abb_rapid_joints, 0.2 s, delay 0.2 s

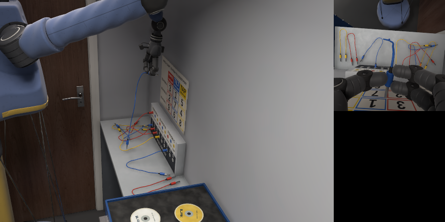R joints 120 34 -116 110 -75 28 83, 693 -159 509, -14 3 -99, 17 99 0, 6, tips 0 -15 159, 15 14 160, -15 13 161. Torso joints 946. Base. Camera -64 -1661 1144, 45 77 -45, 88 -48 6
MoveAbsJ [120.3,33.5,-116.4,109.5,-74.5,28.3,82.6], vmax, fine, tool0;
g_MoveTo 5.7;
Set_thumb [0.0,-14.7,158.7];
Set_index [15.2,14.0,159.9];
Set_middle [-15.2,12.9,160.5];
Set_torso [946.2];
Set_base [0.0,0.0,0.0];

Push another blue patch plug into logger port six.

g_MoveTo 0.0;
Set_thumb [0.0,-8.6,155.5];
Set_index [15.2,10.0,157.8];
Set_middle [-15.2,7.1,158.1];
